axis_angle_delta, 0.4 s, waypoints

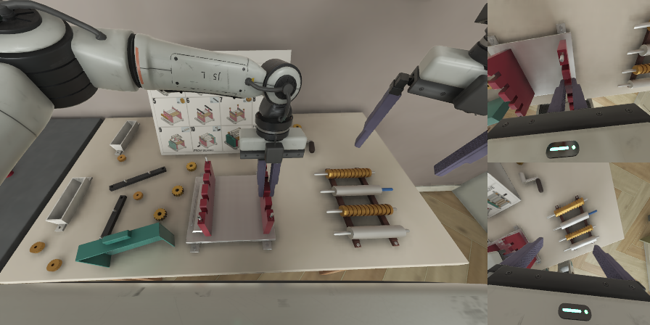R 360 -300 238, 0 0 -100, -50 -87 0, 128. L 354 -57 96, -26 0 -97, 3 -100 0, 15. Base. Head 0 53. Camera 144 0 495, 60 0 -80, 0 -100 0

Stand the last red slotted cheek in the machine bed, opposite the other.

right position: 0.0 0.1 0.1; rotation: 0.97 -0.17 0.15 0.3
left position: 0.0 0.0 -0.2; gripper: 2.9
base: 0.0 0.0 0.0
head: -0.1 0.0
